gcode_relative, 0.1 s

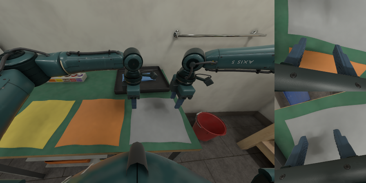R 415 -184 70, 3 0 -100, -100 -3 -3, 52. L 415 15 71, 3 0 -100, -100 -3 -3, 54. Base. Head 0 41. Camera 113 0 399, 75 0 -66, 0 -100 0

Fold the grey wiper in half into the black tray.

T1 G91 G1 X-7.0 Y-1.9 Z-7.1 A0.0 B0.5 C0.0 S51.7
T2 G91 G1 X-6.5 Y-2.4 Z-6.9 A0.0 B0.5 C0.0 S55.4
